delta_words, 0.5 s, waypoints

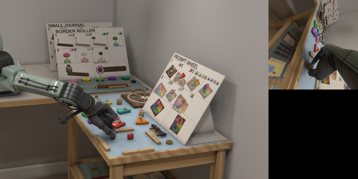R -59 662 1606, 66 75 -3, 5 0 100, 6, tips 19 37 148, 21 73 150, 8 52 87, -13 49 77. Base. Camera 690, 1 29 96, 100 -4 0

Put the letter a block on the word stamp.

R left 12 up 39 away 33 cw 5 close 6t502518494i503482495m500500492r500501494 B500500500
